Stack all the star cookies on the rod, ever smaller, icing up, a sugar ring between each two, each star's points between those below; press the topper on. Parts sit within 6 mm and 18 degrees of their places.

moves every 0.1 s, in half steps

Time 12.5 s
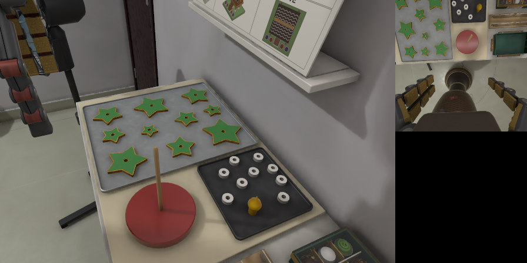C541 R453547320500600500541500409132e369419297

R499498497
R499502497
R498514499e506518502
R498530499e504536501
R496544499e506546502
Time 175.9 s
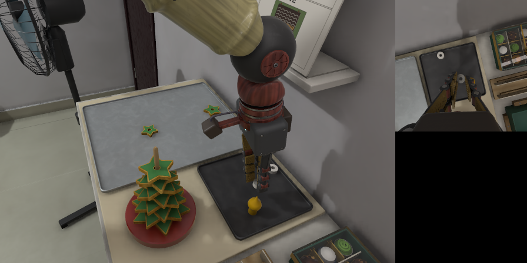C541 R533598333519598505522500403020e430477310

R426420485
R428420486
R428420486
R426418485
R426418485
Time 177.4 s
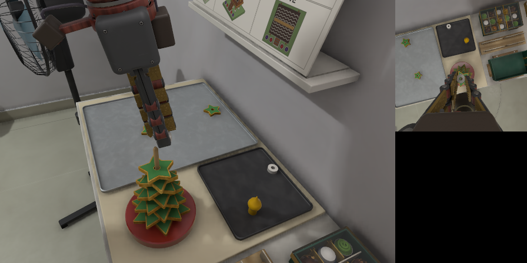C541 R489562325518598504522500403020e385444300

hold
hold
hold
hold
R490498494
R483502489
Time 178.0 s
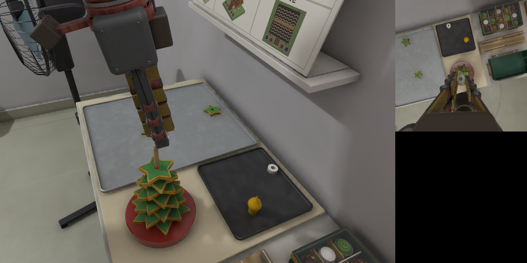C541 R488562324518598504522500403020e385444300

R483506489
R486510492
R493512495
R497516497
R498522499
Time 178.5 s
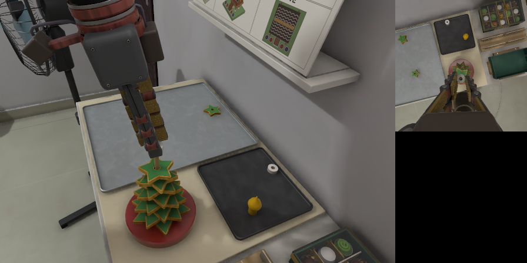C541 R486566323518598504522500403020e385444300

R498528499
R498536499
R496540499501500498512
R496532499
R499518497
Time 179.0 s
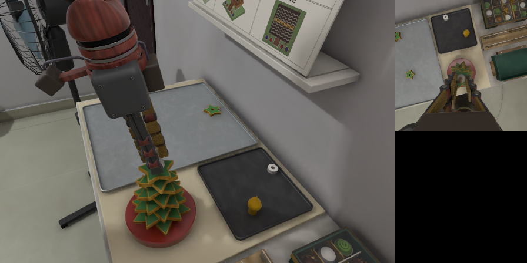C541 R486576323519598504522500403020e389446301

R499506497
hold
hold
hold
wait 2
R500484500
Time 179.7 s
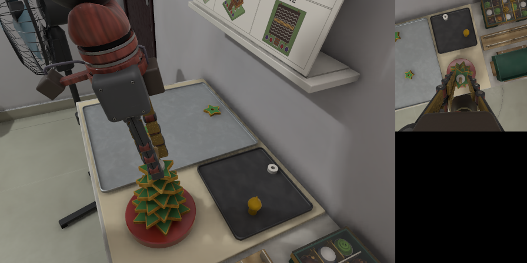C541 R486576323519598504522500403032e389447301

R508472501
R533470509
R555478518
R561494542499496497500
R550510563496492494500
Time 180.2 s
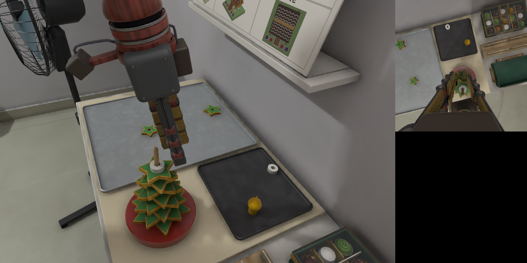C541 R496572327519598504523500403032e395449303

R531522584493488491500
R518528594494488489500
R512532598494488487500
R513536596494486487500
R515536597496486488500
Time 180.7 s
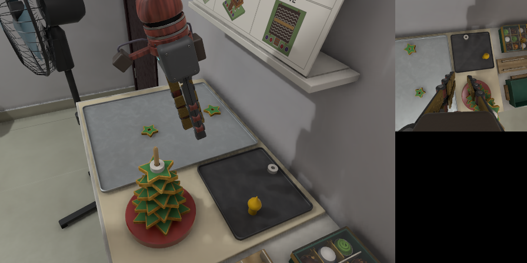C541 R503580352528596500533491406032e403456316

R516536595496486488500
R516534595496486490500
R514534594496488490500
R514534594496490490500
R516534595497490490500
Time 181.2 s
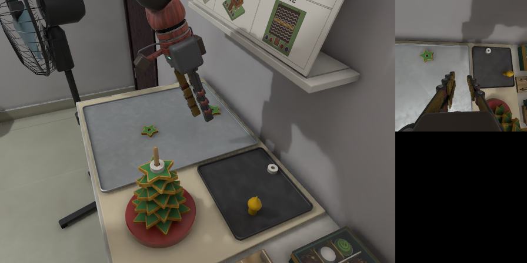C541 R507589376535594499542483411032e409467331

R516534595499490493500
R516534595499492493500
R515534592499492493500
R513530585499494493500
R510524567500494496500
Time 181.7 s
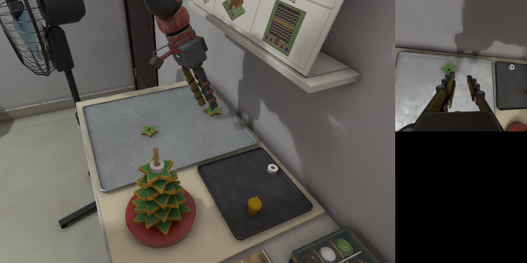C541 R512600404541591498547477415032e414481347

R507516548500496496500
R504506527
R501502513501498498500
R500498506
hold
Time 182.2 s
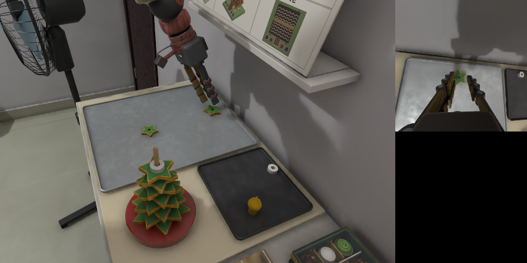C541 R513604412543590499549476416032e415487352

hold
hold
R499496497
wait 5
R500496496
hold
hold
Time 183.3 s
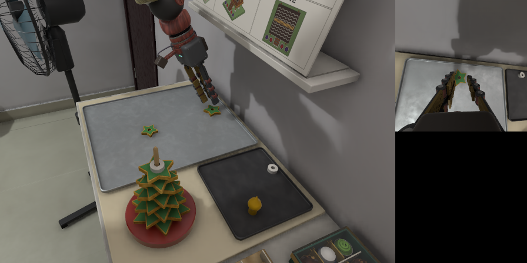C541 R514604412543590499549476416032e415487352

hold
R504498495
R511500494
R523504490
R532506489
R531508487
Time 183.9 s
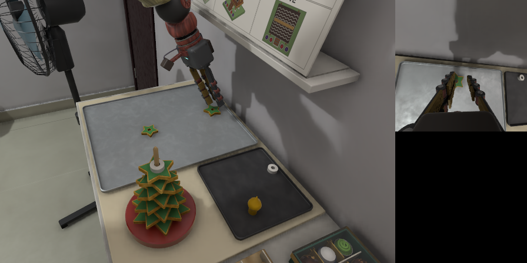C541 R518605411543590499549476416032e418490352

R523510490
R513508494
R501508496
R491502494500500500500
R482498491499500504500
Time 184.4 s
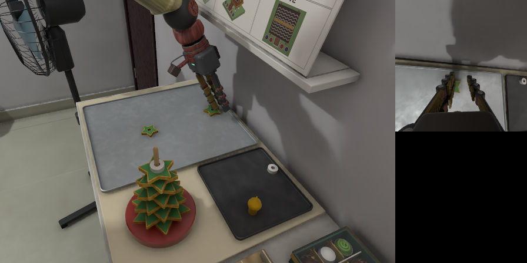C541 R521608410543590499549476416032e421493352

R470498484494500509500
R463500481492500510500
R467500485492500510500
R477496488495500507526
R488486493499500504500
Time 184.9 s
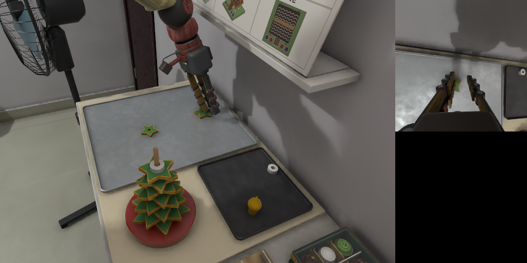C541 R514608407536593494551475418032e419490352

R493476495501502503500
R492478499506506507500
R485488500512510513500
R478496502516514519500
R476498501520516521500
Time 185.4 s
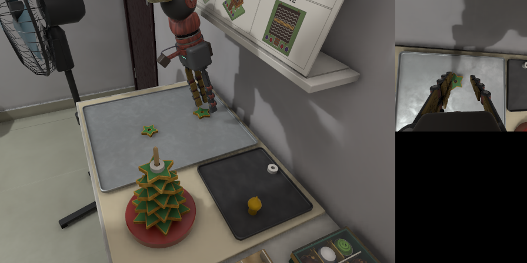C541 R511605407527596499547486413054e419488350

R478498500519514518500
R483496500514510514500
R487496499509506510500
R492496499504504506500
hold
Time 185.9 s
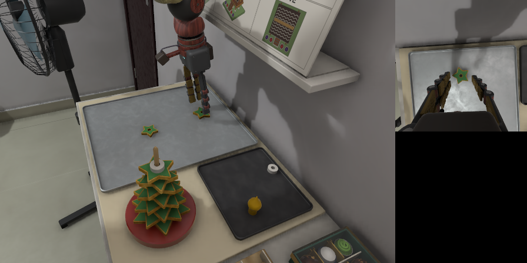C541 R507606408517598507540500408058e421487347

R498496499502502501500
hold
hold
hold
R499502497500502500500
